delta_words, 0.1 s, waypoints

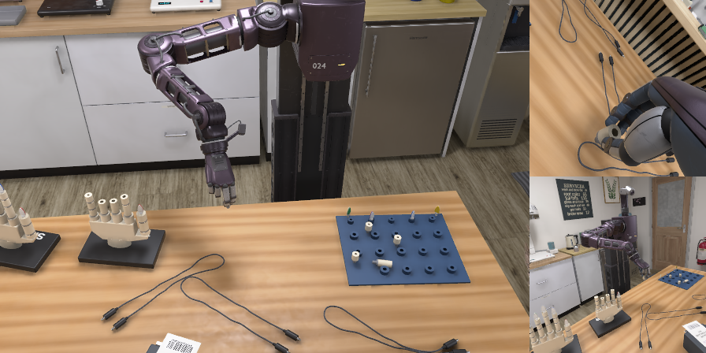R -92 842 945, -1 100 2, 28 2 -96, 9, tips 13 29 104, 20 51 105, 5 51 105, -9 36 47, -18 35 42. Base. Camera 1877, 0 63 77, 100 0 0

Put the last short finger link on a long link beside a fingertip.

R left 84 up 31 near 10 tipaway 0 close 9t500513495i499494497m500493497r501499501l501499501 B500500500
